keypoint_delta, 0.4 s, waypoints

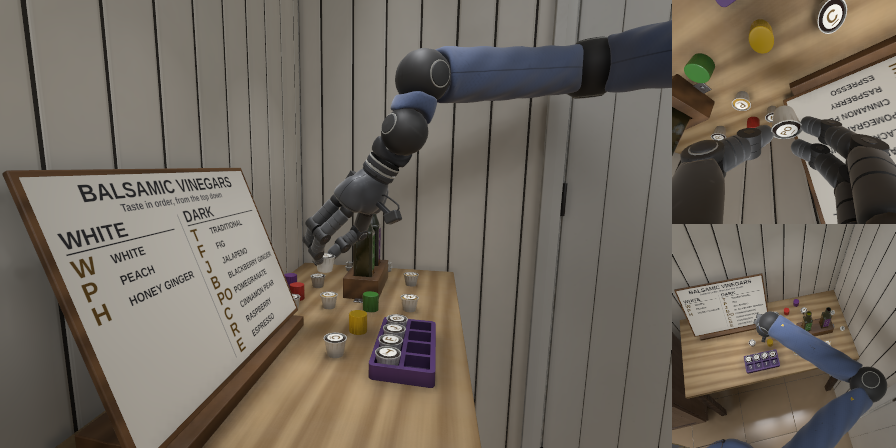R -18 161 710, -50 82 27, -66 -16 -73, 26, tips 0 -25 176, 15 29 178, -15 20 176. Base. Camera 1145, 0 15 99, 100 0 0

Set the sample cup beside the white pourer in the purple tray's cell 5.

R569500434478498473504502490t500505498i500491498m500500500 B500500500
